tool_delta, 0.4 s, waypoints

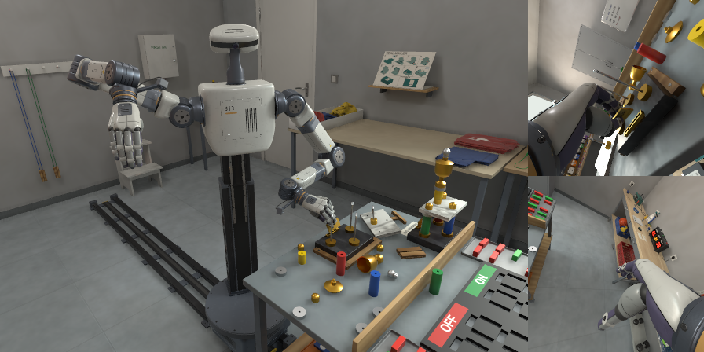R -343 286 854, 0 100 0, 26 0 -96, 96, tips 15 -12 123, 21 106 124, 4 106 125, -13 107 122, -28 104 102. L 243 696 1162, 65 76 -9, -45 48 75, 0, tips 15 -38 123, 24 -53 125, 6 -52 125, -10 -43 56, -22 -41 51. Base. Camera 775, -1 38 92, 100 3 0

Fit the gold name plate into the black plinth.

R500500500 L505510504504495497500t501487496i498505498m499505497r500501500l500500500 B500500500
